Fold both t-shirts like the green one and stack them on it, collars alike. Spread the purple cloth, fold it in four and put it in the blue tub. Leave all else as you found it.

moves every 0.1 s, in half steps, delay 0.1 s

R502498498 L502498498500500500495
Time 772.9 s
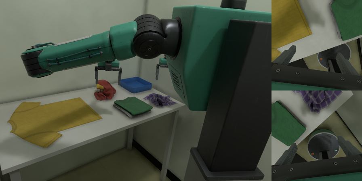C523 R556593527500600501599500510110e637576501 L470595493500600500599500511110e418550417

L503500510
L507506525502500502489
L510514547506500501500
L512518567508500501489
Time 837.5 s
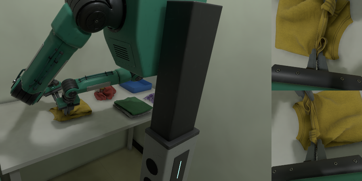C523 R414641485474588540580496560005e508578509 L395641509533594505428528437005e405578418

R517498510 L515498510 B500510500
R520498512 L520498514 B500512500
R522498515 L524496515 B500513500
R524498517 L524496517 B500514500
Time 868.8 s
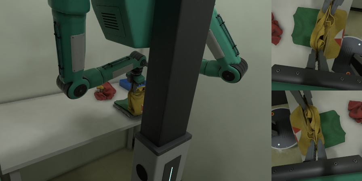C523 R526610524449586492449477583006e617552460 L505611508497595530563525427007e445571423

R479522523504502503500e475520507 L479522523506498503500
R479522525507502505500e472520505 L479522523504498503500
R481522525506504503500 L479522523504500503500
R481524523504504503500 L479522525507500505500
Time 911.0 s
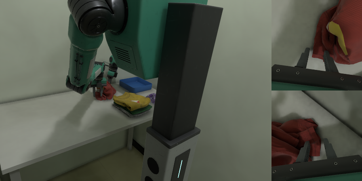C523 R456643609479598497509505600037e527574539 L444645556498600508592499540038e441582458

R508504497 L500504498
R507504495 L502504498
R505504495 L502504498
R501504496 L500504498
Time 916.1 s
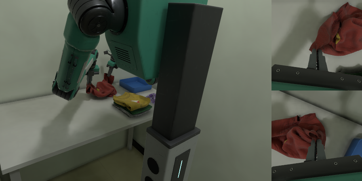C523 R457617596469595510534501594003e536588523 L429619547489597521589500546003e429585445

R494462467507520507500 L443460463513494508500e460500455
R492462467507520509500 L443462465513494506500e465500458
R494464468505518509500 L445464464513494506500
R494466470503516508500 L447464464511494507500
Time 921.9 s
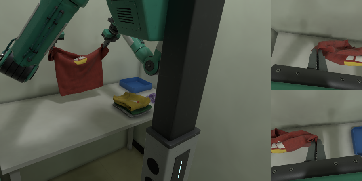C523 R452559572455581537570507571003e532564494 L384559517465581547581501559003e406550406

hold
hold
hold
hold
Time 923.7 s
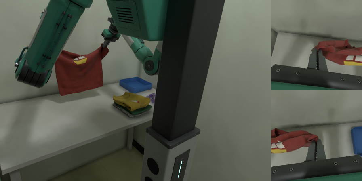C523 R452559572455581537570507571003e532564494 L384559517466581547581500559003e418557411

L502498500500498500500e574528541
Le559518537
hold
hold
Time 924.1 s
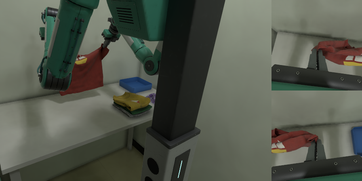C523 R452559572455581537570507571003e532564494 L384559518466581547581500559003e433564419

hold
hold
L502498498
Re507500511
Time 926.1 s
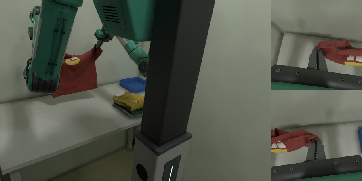C523 R442559565454581537570508571003e524565489 L375558510465581547581501559003e422564410

hold
hold
hold
hold
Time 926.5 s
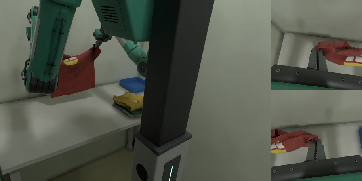C523 R440559563455581537570507571003e524565489 L373559508465581547581500559003e422564410

hold
hold
hold
R496498499 L492498497
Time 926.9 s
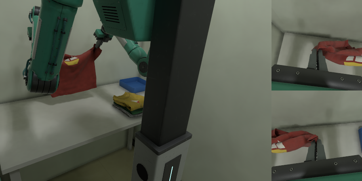C523 R441559563454581537570507571003e524565489 L373559509465581547581500559003e422564410

R492498501500500502500 L486498498
R486498504 L475496497502500502500
R481498506502500504500 L469496498
R477496507 L465498496504498501500
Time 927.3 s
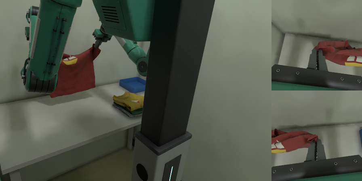C523 R439559564454581537570508571003e523564489 L370559508465581547581500559003e421563410

R477496507502500504500 L461498497504498503500
R477496507502498504500 L461496497
R479498507502498504500 L461496497502498502500
R479498509500500504500 L461496497502498502500
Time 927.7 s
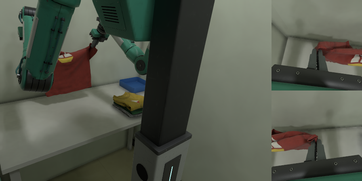C523 R433559565452579538569508572003e520563490 L361559508463579549580500560003e417562409

R477496509500500504500 L461496497502498504500
R477496507502500504500 L461496497502498504500
R477498507502500504500 L461496497504498503500
R477496507502498504500 L461496497
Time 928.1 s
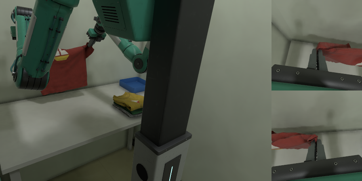C523 R427559567450577538569509572003e517561492 L352558508461578550579500561003e413560409

R477496507502498504500 L461496497502500502500
R477498509502500504500 L461496497502498502500
R477498509500500504500 L461496497502498504500
R479496507500500504500 L465498496502498504500
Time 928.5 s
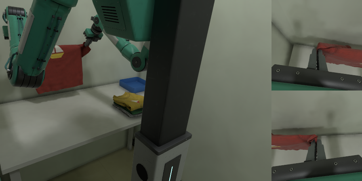C523 R421559569447575539568510573003e514559494 L342558507460576551579500562003e409558408

R483496506502500504500 L468496498
R489498505 L476496499502500502500
R493496505500500502500 L482496498502500502500
R496496502500500502500
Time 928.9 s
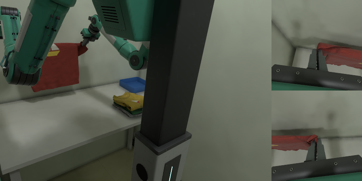C523 R417558571446574540567510573003e512558494 L335558507459575552579500562003e406556409

L500496498
hold
hold
hold
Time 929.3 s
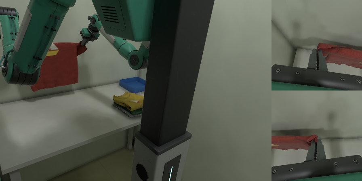C523 R416558571445574540567510573003e512558495 L334558507459574553579500562003e406556408

hold
hold
hold
R504498500
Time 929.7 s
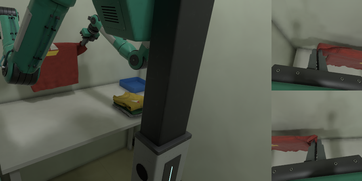C523 R416558571445574540567510573003e512558495 L334558507459574552579500562003e406556408

R504500500
R504510500 L502508500
R504522501502502500500 L502522500
R502536502502504498500e513504506 L502538500
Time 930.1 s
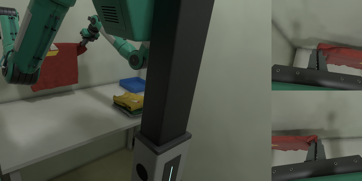C523 R416560571445574540567510573003e512559494 L334560507459574552579500562003e407557408

R502548500502504498500e524506517 L500548500500498500500
R502556500500504498500e522506513 L500552502
R504558500500504498500 L502556500
R506556497500502498500 L506556497498500498500
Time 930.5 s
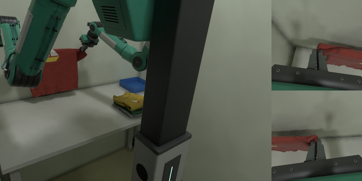C523 R415571571448574542570509571003e517560496 L333571507459574552578500562003e410559406

R507554493498502498500 L507554493
R516552482496502497500 L516550482496500497500
R527550471496500497500 L527548471494500497500
R532546464495500495500 L530544464494498497500
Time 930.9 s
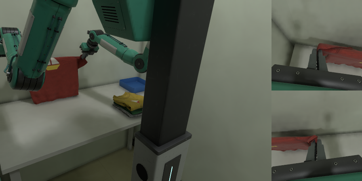C523 R417582570450576541570508570003e519562493 L335582505460576551578500562003e412560404

R532542462493500495500 L532544462493498495500
R532540462493500495500 L532542462493500495500
R532540464493500495500 L532540462493500495500
R534540462493500493500 L532540462493500493500
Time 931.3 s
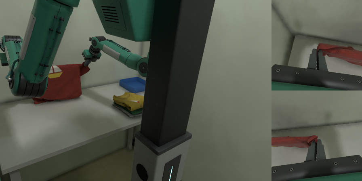C523 R424593561453580537570509570003e526566486 L342593496463580546578500562003e418563396

R535538459493500493500 L533538460491500493500
R535538459493500493500 L533536458491500495500
R535538459491502493500 L535536457491500495500
R535538459491502493500 L535538459491500493500
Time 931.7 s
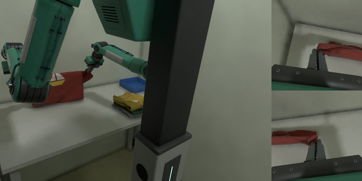C523 R430602552457584533571509570003e531568480 L349602488467585542578500562003e422565389

R535538459491500493500 L533538460491500493500
R534540462491500493500 L531540460491498493500
R532542462491500493500 L532542462491498493500
R532544462493500493500 L530542464491500493500
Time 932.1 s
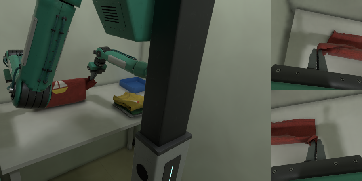C523 R436610545461588528571510569003e534569475 L355610480471588537578500562003e425566385

R532544464493500493500 L530544464491500495500
R530546466491500493500 L530544466491500495500
R530548466491500493500 L530546466491500493500
R530546466491500493500 L528546466491500493500
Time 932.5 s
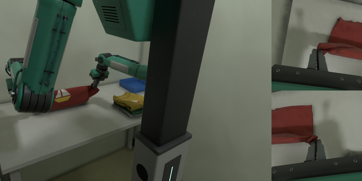C523 R443621536467592522572510569003e539570470 L362621472476592530578500562003e430566379

R530546466491500491500 L528548464491500493500
R530546464491502491500 L530546464491500493500
R530544464491502491500 L532544464489500491500
R532542462489500491500 L532542462489500491500
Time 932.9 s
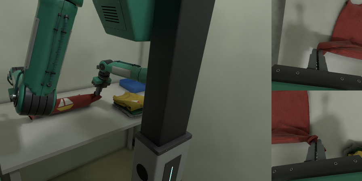C523 R448630530472595516573510568003e541570468 L367630465481595525578500562003e432567377

R534538462489500491500 L532538462489500491500
R534536462489500491500 L532536462489498491500e516502496
R530532464489500491500 L530532464489498491500
R527526471491500493500 L527524471489500493500
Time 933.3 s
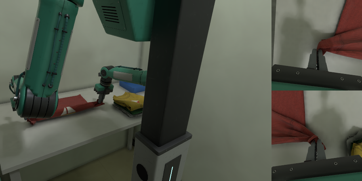C523 R456640520479597508573511567003e544570464 L374640456488598516578499562003e435567374

R519518477493500495500 L519518477491500495500
R512508486496500497500 L510508487
R505502495
L502498500500500500500
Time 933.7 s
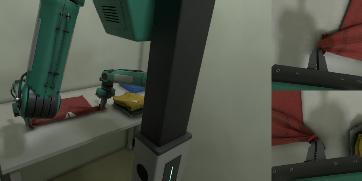C523 R459644516482598503574511567003e545570463 L377644452491599511578500562003e436567374

hold
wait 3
R500498502
hold
R502498500
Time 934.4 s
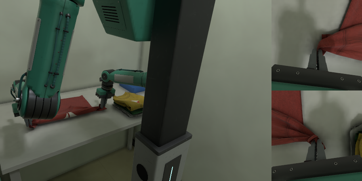C523 R459644517483598503574511567003e544570463 L377644452491599511578500562003e436567374

hold
hold
Le509504507
Le527510521
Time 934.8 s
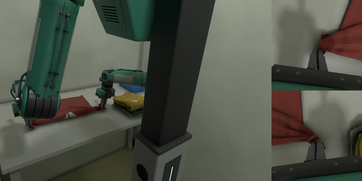C523 R459644517483598503574511567003e544570463 L377644452491599511578500562003e436567374

Le540514531
L502496500e545514537
Le534508530
L502498500
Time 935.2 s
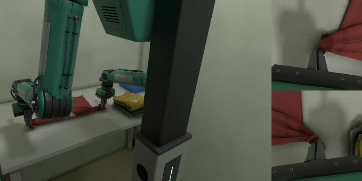C523 R459644517483598503574511567003e544570463 L377644452492599511578499562003e443569379

hold
hold
hold
hold
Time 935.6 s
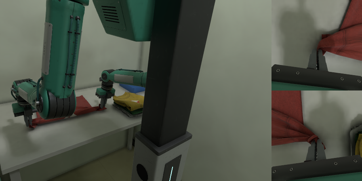C523 R459644517482598503574511567003e544570463 L377644452492599511578500562003e445570381

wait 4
R502500502500502496500 L500500498498500500500
R504504501501502494500 L500504496498500498500
R504504501501500492500 L498506496496500497500
R504504501499500492510 L498504496496502497510
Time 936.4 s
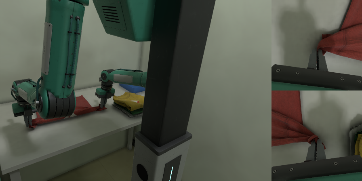C523 R459645517486599504574508566003e543570464 L377645452493599510578500562003e444570382

R507502505500500496507 L496500497498502500507
R509500507500500500513 L493498495500500500510
R511498507 L493498495
R511496507500500500520 L493496495500500500519
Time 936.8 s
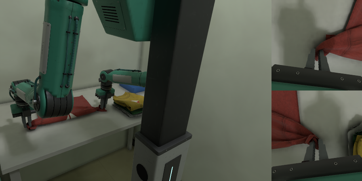C523 R460645518488599503574507566010e542570465 L375645451494599508579500561010e443569382

R509498507 L493498493
R507496507 L491496495
R505484507500498500500 L494484499
R501472506502496498504 L496468502500504500505
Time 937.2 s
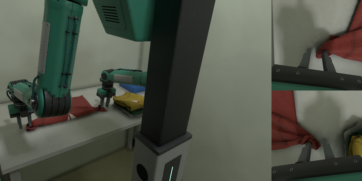C523 R461644520488599503574507567030e544570466 L373645450494599508579500562029e441569381

R497458504501494496500 L499456504498508500500
R495448507501490496500 L497448506498510500500
R493454509501488496500 L495452509498512498500
R493466511500486496500 L495462511498516498500
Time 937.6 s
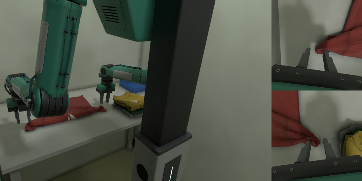C523 R460635521491600504570504571034e543570468 L372635451494600508582500557034e438568380

R491472509500484496500 L496472513498518498500
R491476507500482498503 L496476513498518498503
R491480507500482498500 L498478512498518500500
R491482507500482498500 L499478512498518500500
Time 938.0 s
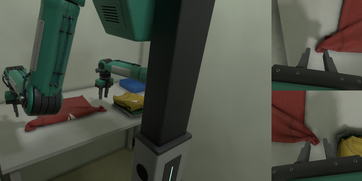C523 R458630523493600503563502578034e542570471 L371630454497600507588500547038e434568381

R489480505500482498500 L500480514500520498500
R486480504498480498500 L500480514498520498500
R484482502498478498500 L502482516498520500500
R484484504500478498500 L504482518498522500500
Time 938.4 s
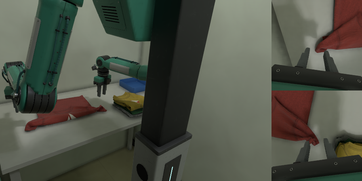C523 R455626524494600502551502586037e540570476 L370626457498600506594500534037e430567381

R484484502500478498500 L506484517498524500500
R482484500500478498500 L506484517498524500500
R480486500500476498500 L506484519498524500500
R480486498500474500503 L507484521500526500500
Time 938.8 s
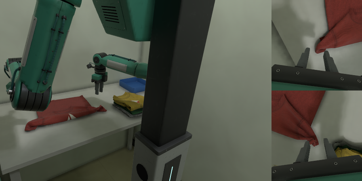C523 R451623525496600501534501594037e536569482 L371623461499600504599501515037e424565383

R478488499500474500500 L509488521500526498500e486498516
R477488497500474498500 L511488521498526500500
R475488497500474498500 L513488525498528500500
R475490495500472498500 L511488525498530500503
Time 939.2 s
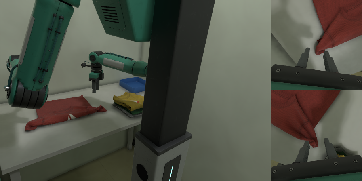C523 R446621524497600500517500599040e533568486 L372621465500600503600500497037e422565385

R475490495500472500500 L511488525498530500500
R473490495500470500500 L513490525498530500500
R471492494500470500500 L517492526500532500500
R471492492500470500500 L517492526500534500500
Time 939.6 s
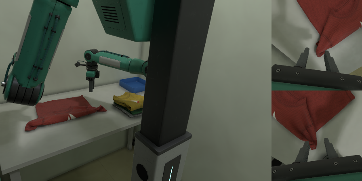C523 R439619523499600500492500600040e527565491 L374619472501600501596500472040e417563388

R471494492500468500500 L517492526498534502500
R469494490500466500500 L516492528498534502500
R467494490500466498500 L518494530500536500500
R467494490500466498500 L520494530500536500500
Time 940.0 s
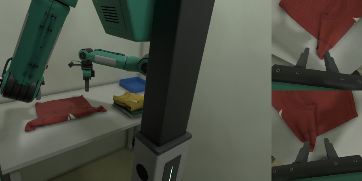C523 R432618521500600500468500595040e521562495 L378617478500600500585500448040e413561392

R469496490500466500500 L520496528500534500500
R472498489500468500500 L519496526500532500500
R477496491500474502500 L517496522500528502500
R483496494500482502500 L512496517500520502500
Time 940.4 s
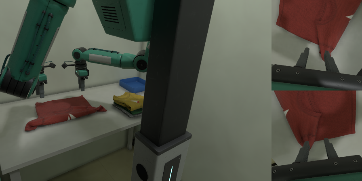C523 R425617519501600500446500584040e515559498 L381617484500600500570500428040e410560396

R494498497500490500500 L507496507500510500500
R500498498 L504498501
hold
hold
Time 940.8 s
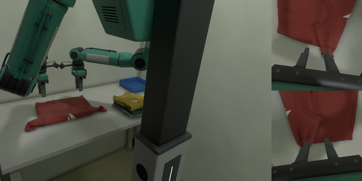C523 R423617519501600500441500581040e514558498 L382617485500600500565500424040e410560396

L504498500
R504508500e496508499 L504508500e505512505
R502524500e496524499 L502524500e505528505
R502540500e496538500 L502540498e500540504
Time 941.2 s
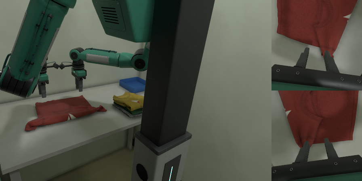C523 R423619519501600500441500581040e514559498 L382619485500600500565500424040e410560397

R502550502e496542502 L502548500e499544504
R502554500e496542500 L502552500e500544504
R502544500e498540500 L502544500e500542504
R504536500e498540502 L504536500e499540504
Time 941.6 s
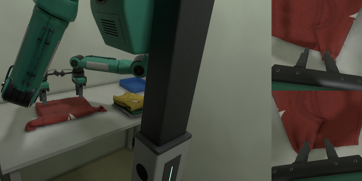C523 R422630519501600500441500581040e514568498 L382630485500600500565500424040e411570397

R504526500e498540502 L504526500e496540502
Re498524502 Le496524502
hold
hold
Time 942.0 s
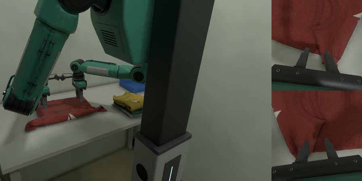C523 R423635519501600500441500581040e514576498 L382634485500600500565500424040e410578397

hold
hold
R504504500500506500500 L502504498500496500500
R504508500500510500497 L504508498500492500497
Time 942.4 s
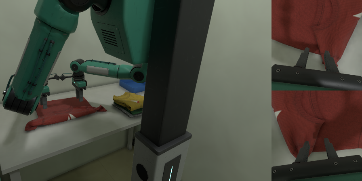C523 R423635519501600500442500582040e514576498 L382635485500600500565500424040e411577397

R506514497502516502500 L505514495500486502500
R506518497502520502500 L505518495500482502500
R507520495500524502500 L505520493502480502500
R508520497500526502500 L505520493502480502500
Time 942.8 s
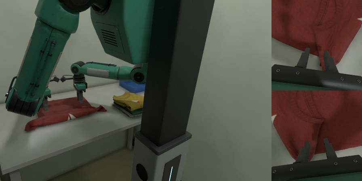C523 R423638518500600501452499588037e515577496 L382638484499600500573501432037e413578396

R508520497502526502500 L507522493500478502500
R508520497502526500497 L505522495500478502497
R508520497502524500500 L503522496502480502500
R506518497502522502500 L505520495502482502500
